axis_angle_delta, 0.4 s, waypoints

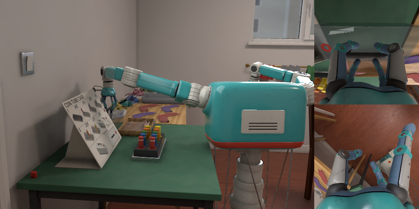R 619 -206 151, 25 4 -97, -97 9 -24, 31, tips 0 -22 123, 90 0 114, 0 22 123, -96 0 108. L 372 719 126, 1 -1 -100, 79 61 0, 49, tips 0 31 123, 32 0 123, 0 -32 123, -31 0 123. Base. Camera -1367 529 481, 98 -5 -19, -5 -100 1

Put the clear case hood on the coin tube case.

right thumb: 0.0 0.0 0.0; index: 0.4 0.0 -0.3; middle: 0.0 0.0 0.0; ring: 0.0 0.0 0.1
left position: 0.0 0.0 0.0; gripper: 3.5; thumb: 0.0 -0.8 0.0; index: -0.9 0.0 0.0; middle: 0.0 0.8 0.0; ring: 0.9 0.0 0.0
base: 0.0 0.0 0.0
